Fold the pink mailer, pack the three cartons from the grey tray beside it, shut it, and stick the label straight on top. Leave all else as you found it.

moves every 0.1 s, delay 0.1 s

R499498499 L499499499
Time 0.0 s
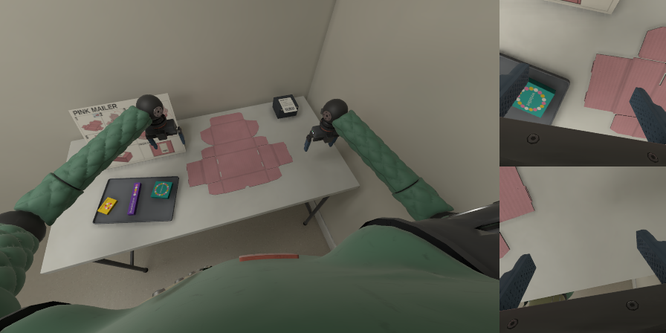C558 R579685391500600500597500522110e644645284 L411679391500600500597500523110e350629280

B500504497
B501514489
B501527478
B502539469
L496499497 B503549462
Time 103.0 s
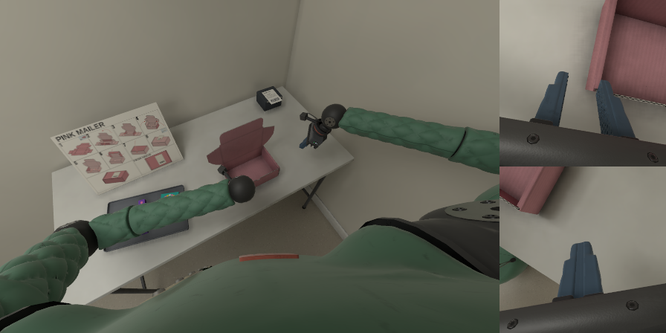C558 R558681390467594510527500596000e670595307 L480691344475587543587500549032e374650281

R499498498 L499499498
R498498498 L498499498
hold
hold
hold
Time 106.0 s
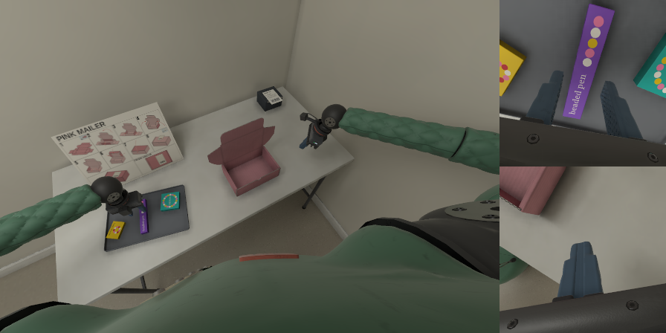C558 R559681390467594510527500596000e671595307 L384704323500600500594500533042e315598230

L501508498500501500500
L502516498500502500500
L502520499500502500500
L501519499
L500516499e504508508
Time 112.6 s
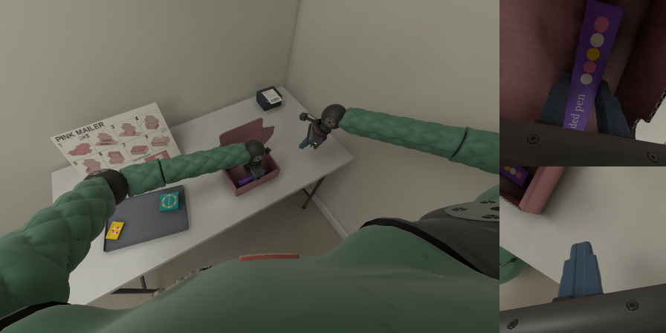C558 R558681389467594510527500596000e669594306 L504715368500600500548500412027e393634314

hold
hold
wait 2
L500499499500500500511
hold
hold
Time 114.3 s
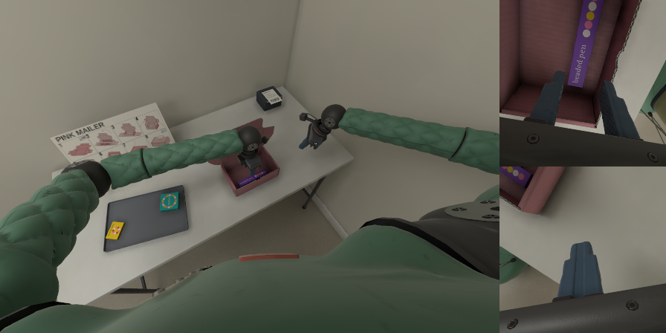C558 R557681389467594510527500596000e669595306 L492688361500600500544500410038e375623313

L448488476500506500500e455483480
L448488477500506500500
L448486482499506501500
L447485487499506501500
L446485494500505500500
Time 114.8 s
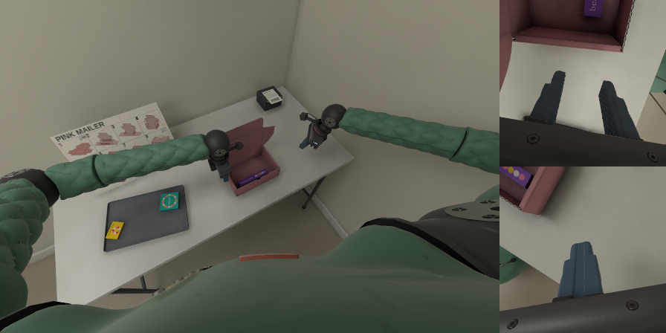C558 R558681389467594510527500596000e670594306 L468682353500600500535500406038e351613300

L445487496500505500500
L445490492500505500500
L447494486500506500500e466477469
L449497480500506500500e467477466
L449499477500505500500
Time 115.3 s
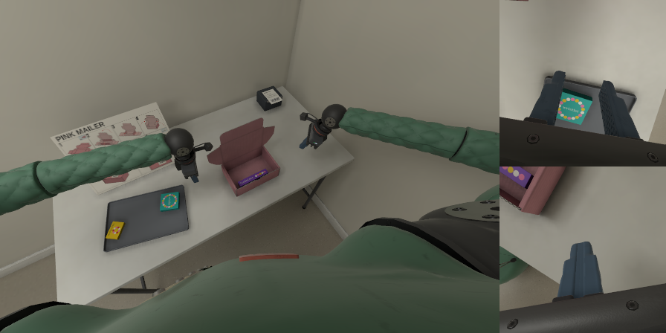C558 R558681389467594510527500596000e670594306 L440677348500600500525500403038e331601282

L450500475500505500500
L448500474499505501500
L449500474499505500500
L449501474500505500500
L449501474500506500500e479475457
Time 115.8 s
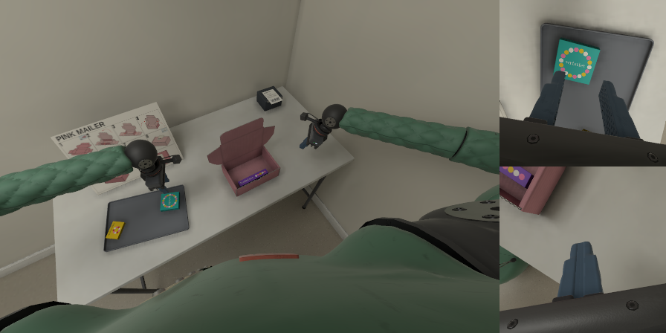C558 R559681390467594510527500596000e671594307 L413677336500600500516500401038e316589257

L450501474500506500500e482473459
L449501475500505500500
L450502474500505500500
L451503474500506500500
L449504474500506501500
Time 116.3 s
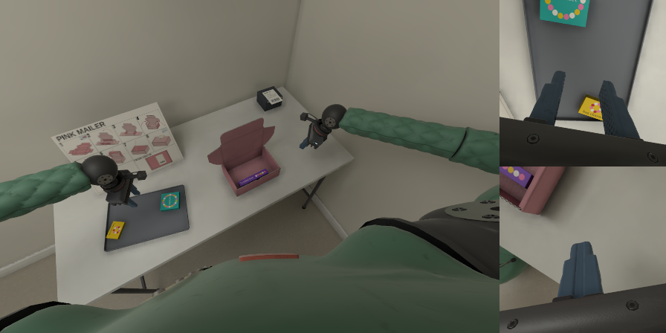C558 R559681390467594510527500596000e671595307 L387679323500600500506500400038e308575233

L451510476500506501500
L455518477500506500500
L459528479500506500500
L464536482500506500500
L473544487500505500500
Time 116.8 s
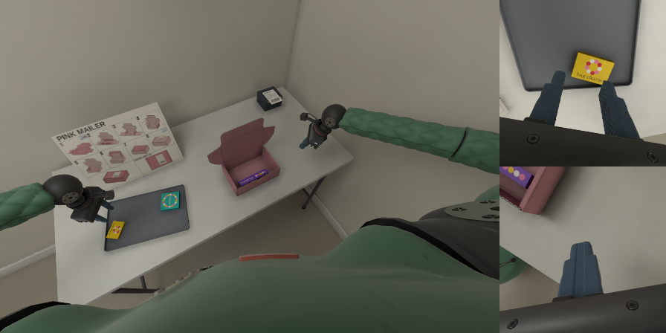C558 R559681390467594510527500596000e671595308 L363689312500600500495500400038e306569219

L483545491500503500500e502514511
L492530494500502501500
L498509498
hold
hold
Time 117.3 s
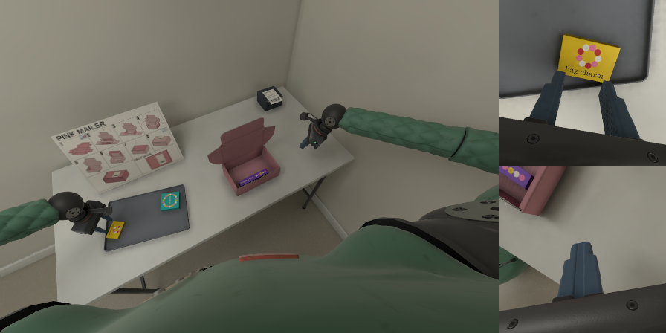C558 R559681390467594510527500596000e671594307 L357704308500600500490499400038e307572221

hold
hold
hold
L501499500
L501498500
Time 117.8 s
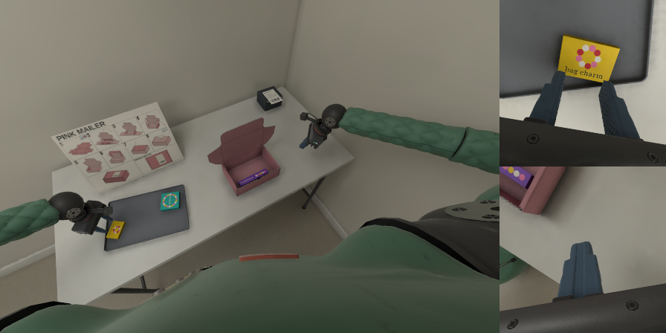C558 R559681390467594510527500596000e671595307 L357704309500600500490500400038e307572221

hold
hold
hold
L499504500500500500540
L497510500
L497517500
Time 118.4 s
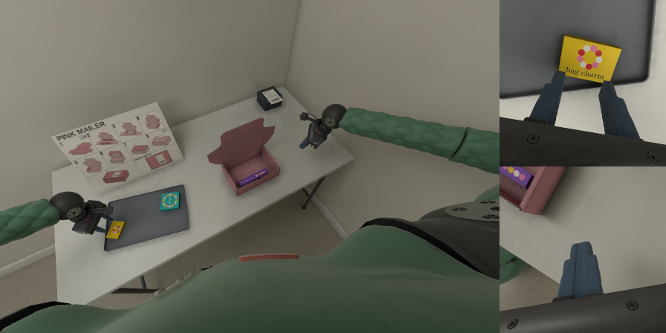C558 R559681390467594510527500596000e671595308 L356706309500600499490499400044e307573222

L499521499501500500500
L500517499
L501510499
L501506499
L501505499
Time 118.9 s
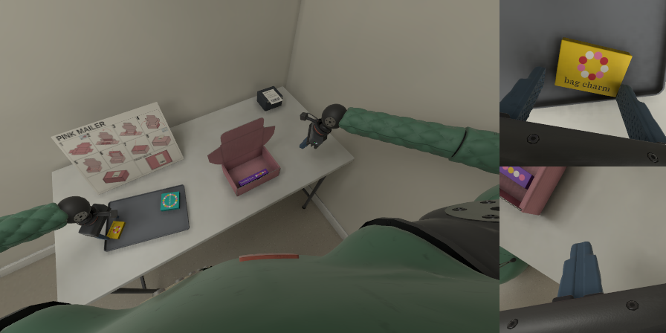C558 R559681390467594510527500596000e671594307 L356714309500600500490500400078e308577225

L500505499
L500508499
hold
hold
hold
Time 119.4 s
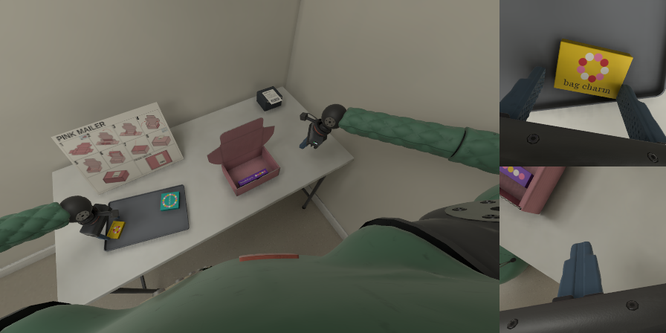C558 R558681391467594510527500596000e670595308 L355714309499600498490498400079e307578226

hold
L500507499502500499497
L500508499
L500508499503500500500
L500508500504500500497
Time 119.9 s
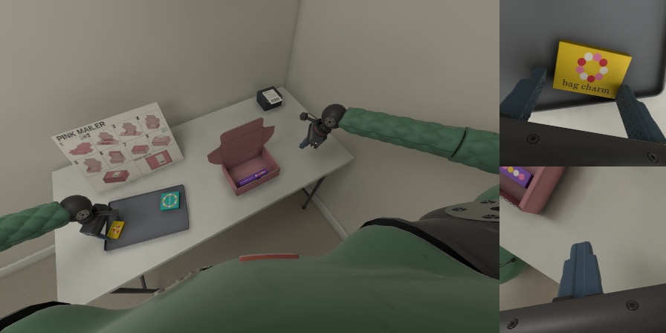C558 R558681391467594510527500596000e670595308 L355714309500600497490497401076e308578227

L500509500
L500509501503500500497
hold
L500509501504500499497
hold
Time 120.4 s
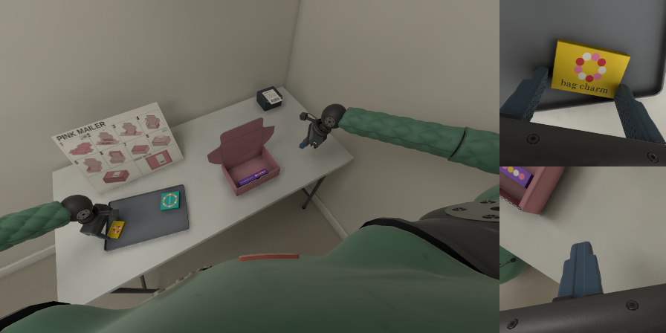C558 R558681391467594510527500596000e670595308 L355714309500600496490496401071e308579227

L500509502505500500497
hold
hold
L501494502
L502479502504499499500
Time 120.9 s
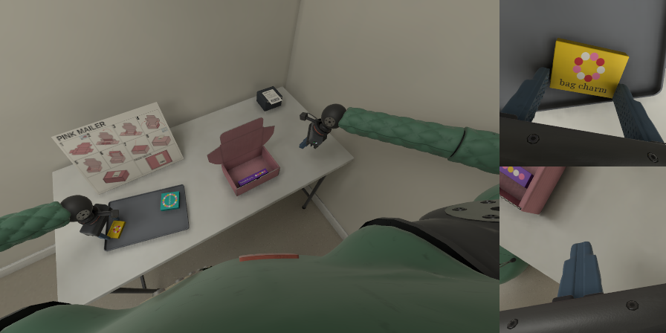C558 R558681391467594510527500596000e670595308 L355714309500600497490497401068e308578226

L507465504504497500500
L514459506502493500500
L526462511501488500500
L535468515501484500500e501502517
L540476519501482500497
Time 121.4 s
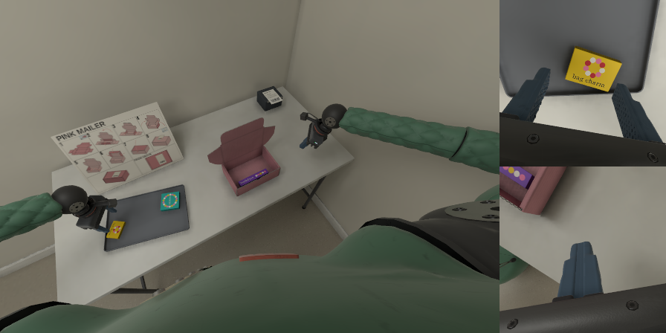C558 R559681390467594510527500596000e671594308 L366696314500600500506500400068e307574225

L540483520500482500500
L543489520499482499500
L544493520500482500500
L546495521500482500500
L547496521500482500500
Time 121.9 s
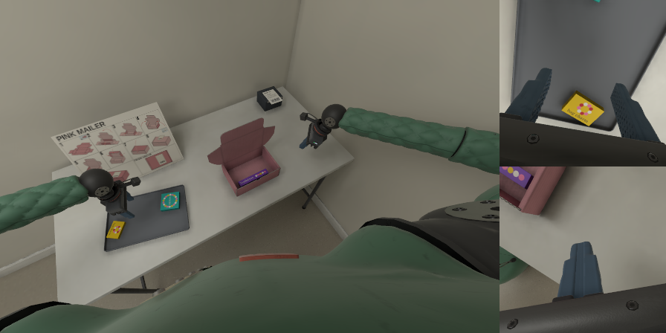C558 R559681390467594510527500596000e671595307 L388691324500600500539500408065e311584239

L546497521500483500500e515526541
L546497521500482500500e517525542
L546497521500482500500
L546498521501482500500
L546498521501482500500
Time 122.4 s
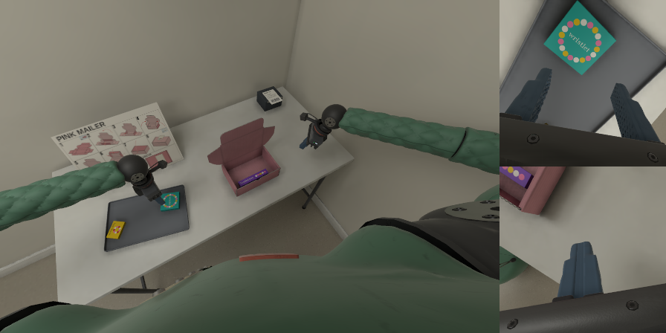C558 R559681390467594510527500596000e671595307 L413690336500600500567500425065e320598259

L546497522500483499500
L545498521500483499500e528525540
L546498522500482500500
L547498522501482500500
L547498520501482500500
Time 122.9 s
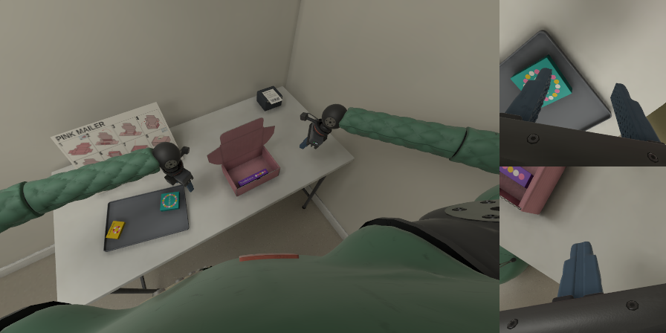C558 R559681390467594510527500596000e670594307 L437689348500600500587500451065e334611278

L549499515500482500500
L548500510500482500500e538524530
L551501504501482500500e539525527
L552501503501482500500e541526524
L550501507500482499500e544526524
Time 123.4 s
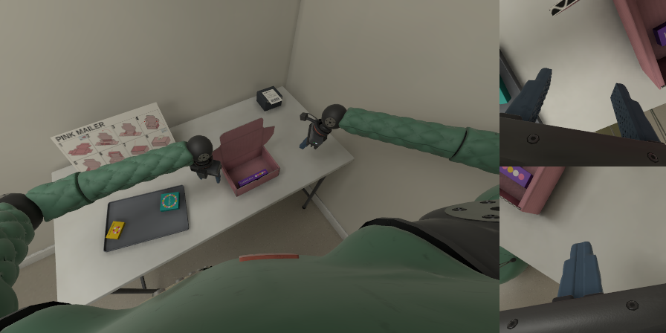C558 R558681389467594510527500596000e670594306 L463690353499600500598501482065e354625292

L548500515500482499500e545522524
L545502521500482500500e547520525
L542502525501483500500e547517524
L540501528501483500500e547515523
L539500529501482500500e548512522
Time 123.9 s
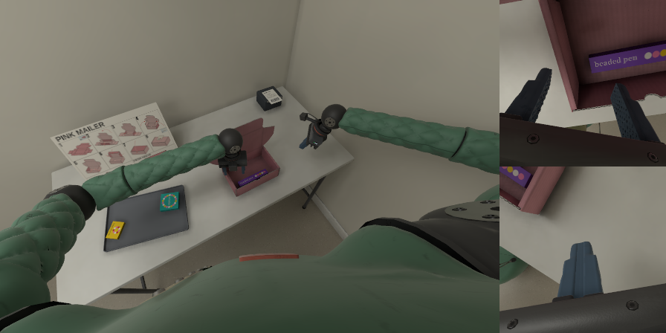C558 R558681389467594510527500596000e670594306 L487691365500600500599500514065e377635303

L539501531500482500500e550510522
L538501533501482499500e551508522
L537501534501482500500e550506521
L535501533501483500500e549503520
L521500520501490500500
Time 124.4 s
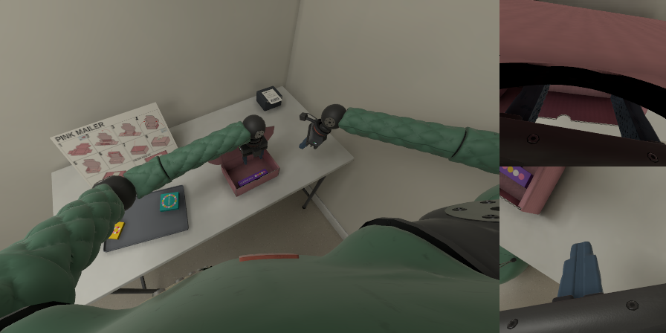C558 R558681389467594510527500596000e669594306 L507692382500600500589501546065e401639313

L506499507
hold
L498498498500500499500
hold
hold
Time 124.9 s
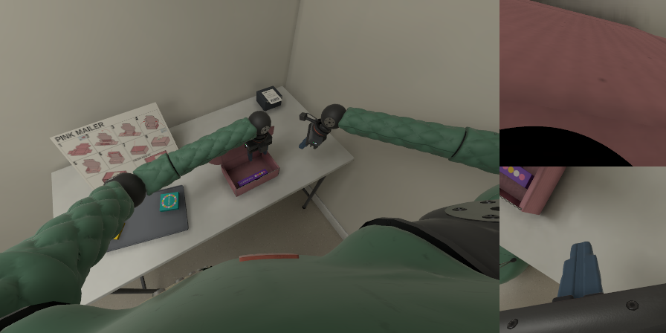C558 R557681389467594510527500596000e669594306 L509692384500600500587500549065e404639314

hold
hold
hold
L498498498
hold
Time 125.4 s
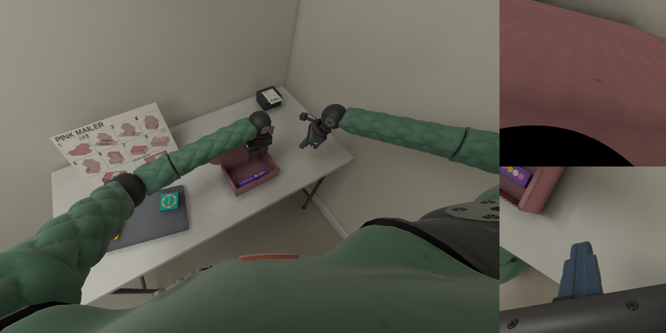C558 R557681389467594510527500596000e669594306 L509692384500600500587500548065e403639314

hold
hold
hold
L488496486500500500494
L475493473
L467493466
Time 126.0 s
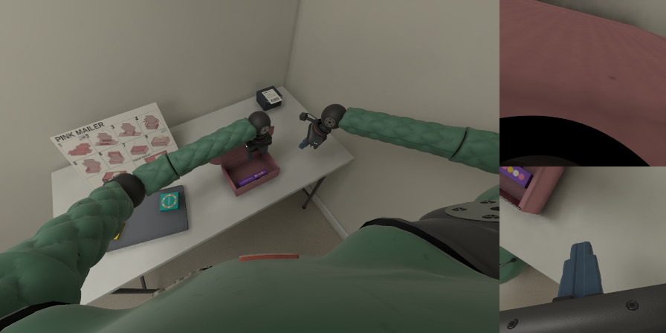C558 R557681389467594510527500596000e669594306 L505692380500600500588500548065e397640310

L468494465
L469495465e469500481
L469496464
L469495466
L468496465
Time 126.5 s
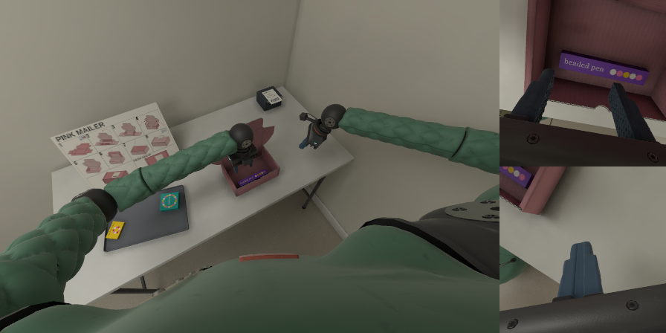C558 R558681389467594510527500596000e670595306 L490689363500600500587500548059e379641298

L468495465
L468496465e469495476
L469496465e469493477
L471496467
L482497479
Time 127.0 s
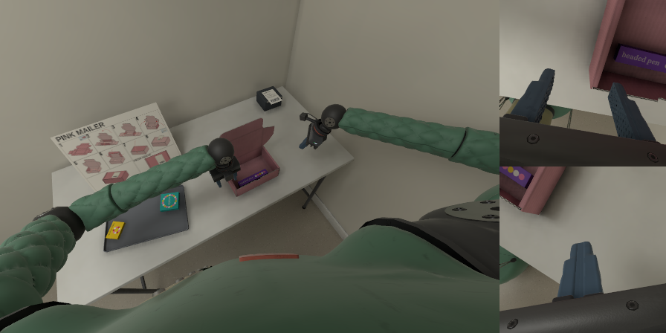C558 R558681389467594510527500596000e670595307 L474687345500600500587500548059e361639283

hold
L499499499
hold
hold
hold
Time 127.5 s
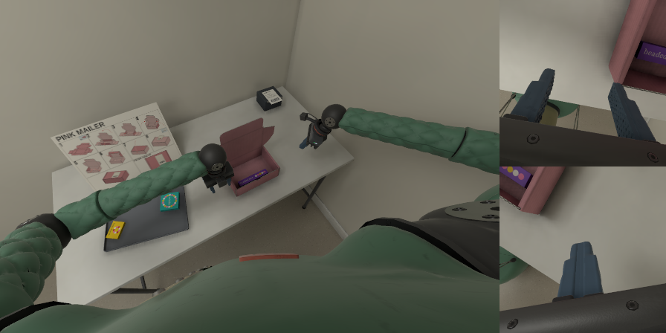C558 R558681390467594510527500596000e670595307 L470687342500600500587500548059e360639282

hold
L498499498
hold
hold
hold
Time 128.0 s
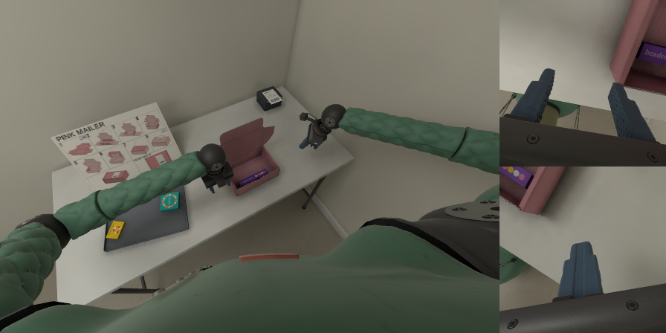C558 R558681390467594510527500596000e670595307 L470687342500600500587500548059e360639282

L505504520501497500525
L506509538501493500500
L489507535500489500500
L466501517500487500500e487493493
L451497500501488500500e471489480
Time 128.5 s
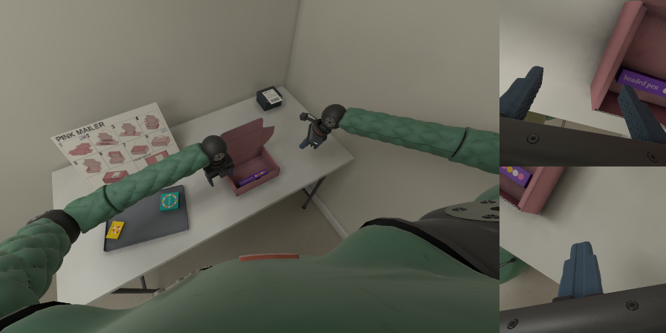C558 R558682389467594509527500596000e669595306 L465690354500600499580501560084e360639283

L446496488501489500500e466488471
L446498480500490500500e465487466
L449498478500490500500e467486465
L449499476500489500500e468485463
L450500475500489500500e469483461
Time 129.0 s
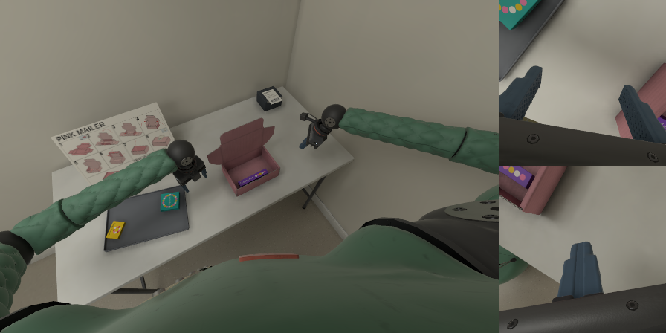C558 R558681390467594510527500596000e670594307 L438689346500600500566500575084e342631264

L450500475500489500500e470480461
L450501475500489500500e472479461
L448501473500489500500e472476460
L450500474500490500500e474474462
L449501473500489500500e476471463
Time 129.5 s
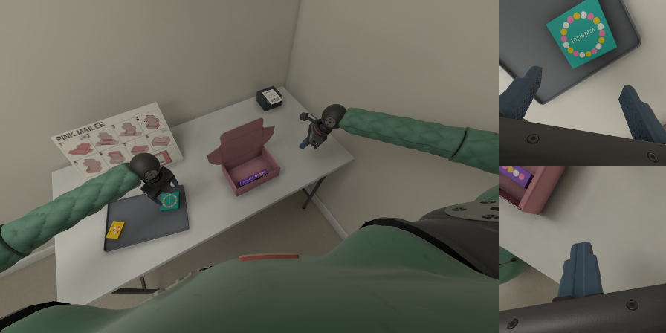C558 R558681390467594510527500596000e671594307 L412690333500600500550500587084e326618241

L450502474500489500500e478470464
L449502473500489500500e479467464
L451502474500489500500e482467467
L450503475500489500500
L449505474500488500500
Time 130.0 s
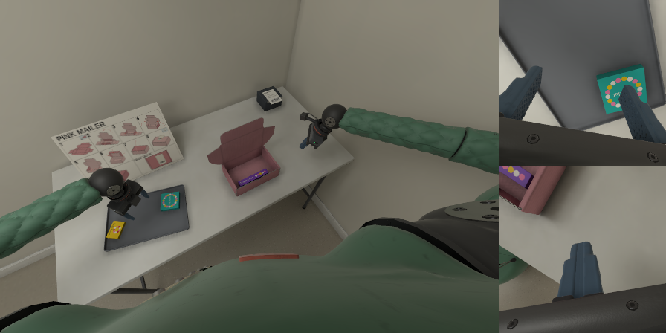C558 R559681390467594510527500596000e671595307 L386691320500600500532500595084e315600222

L450509474500488500500
L452514475500489500500
L457523477500489500500
L465528482500491500500
L480520489500495501500
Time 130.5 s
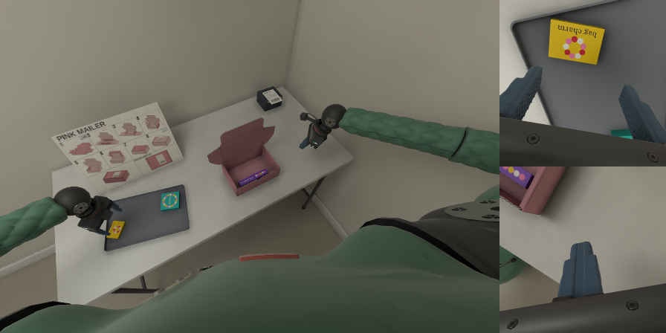C558 R559681390467594510527500596000e671595308 L362701309501600500512500599084e311586210

L493506496500498501500
L500499499
hold
hold
hold
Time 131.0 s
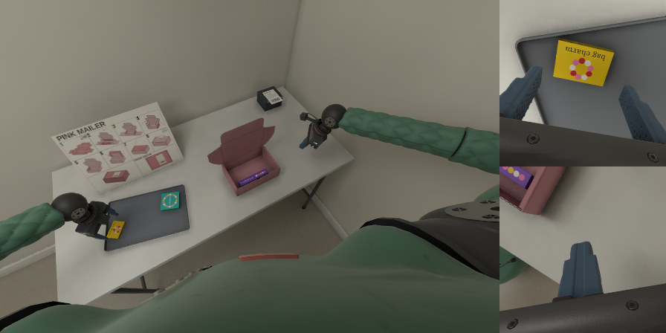C558 R559681390467594510527500596000e671595308 L360703308500600500510500599084e311586209

L501499500
L502499500
hold
hold
hold
L501508498
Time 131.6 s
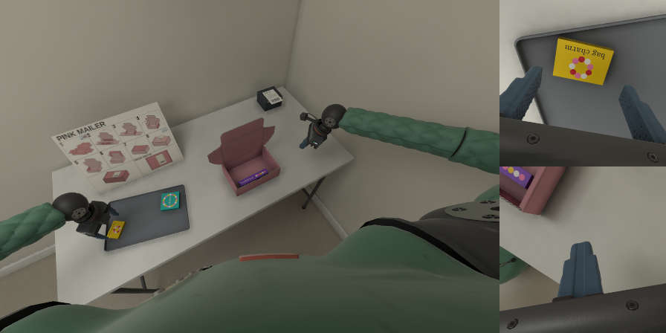C558 R559681390467594510527500596000e671595308 L361703308500600500510500599084e311587210

L502518498500501500500
L502521498
L501519499
L500516499
L501514499e503510506
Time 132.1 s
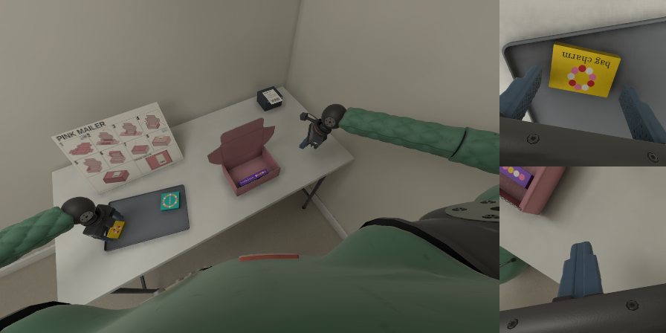C558 R559681390467594510527500596000e671595308 L361713308500600500511500599084e313593211

L501507499
hold
L500499499
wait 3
L500499499500500500497
hold
hold
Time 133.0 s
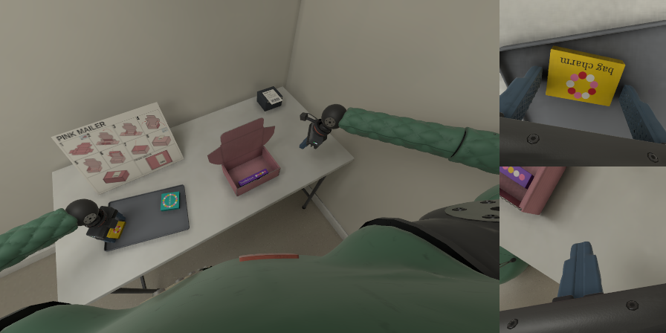C558 R559681390467594510527500596000e671595308 L361716308500600500511500599082e313594212

L501500499500500500497
hold
L500500499500500500497
hold
L500499499500500500497
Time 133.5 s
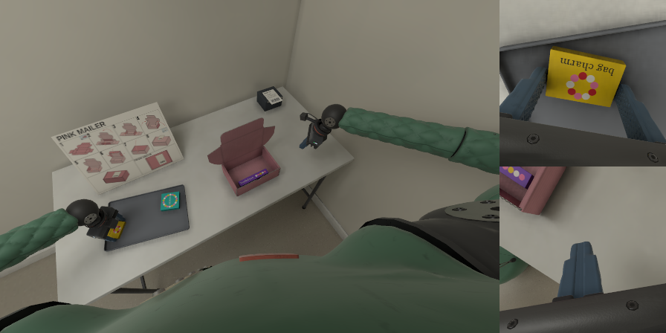C558 R559681390467594510527500596000e671595308 L361716308500600500511500599076e313594212

hold
L500499499500500500497
hold
L501498499500500500497
hold
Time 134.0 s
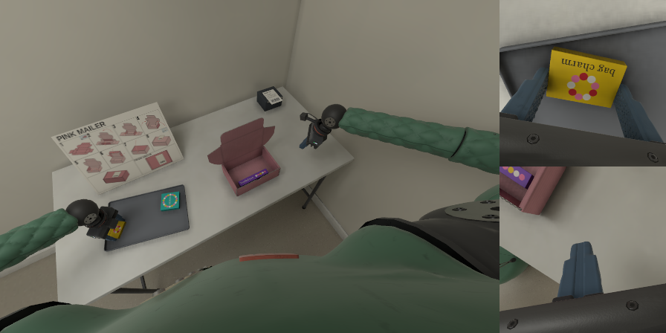C558 R559681390467594510527500596000e671595308 L361716308500600500511500599069e313594212

hold
L500499499
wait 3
L500483499
L501467500
L509459504501502500500
